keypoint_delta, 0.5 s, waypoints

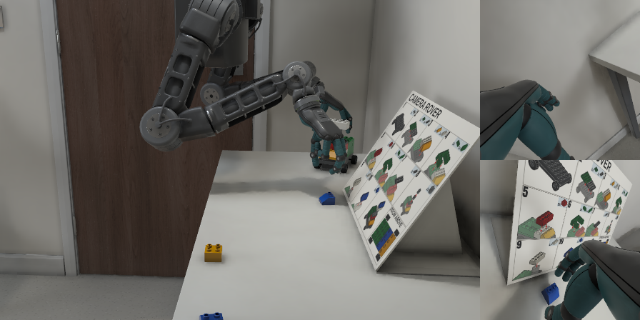R 214 363 1177, -2 100 1, 59 2 -81, 49, tips 15 15 124, 24 78 126, 7 79 125, -10 40 66. L 331 409 1757, 1 100 0, -98 1 18, 96, tips 15 12 123, 21 -106 124, 4 -106 125, -13 -107 122. Base. Camera 449, 0 29 96, 100 -1 0

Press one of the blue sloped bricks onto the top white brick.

R484517482523501514478500483t500499500m500501500r500500500 L500500500 B500500500
